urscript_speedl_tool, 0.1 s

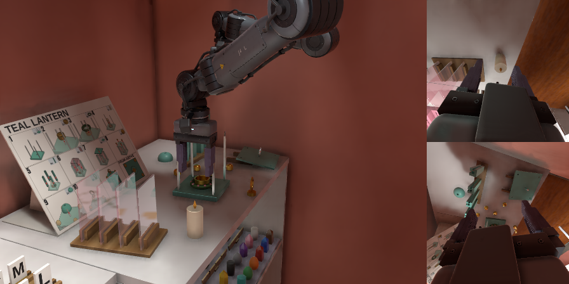R 37 232 1487, 0 100 0, 100 0 4, 94. L -42 364 953, 0 100 0, 92 0 -39, 62. Base. Camera 522, 0 30 96, 100 0 0

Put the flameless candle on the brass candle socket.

speedl(in_tool([0.000, 0.000, 0.000, 0.00, 0.00, 0.00]), a=5) # right
rq_move(0) # right
speedl(in_tool([-0.124, 0.050, 0.083, -0.03, 0.02, 0.04]), a=5) # left
rq_move(87) # left
set_base([0.000, 0.000, 0.00])
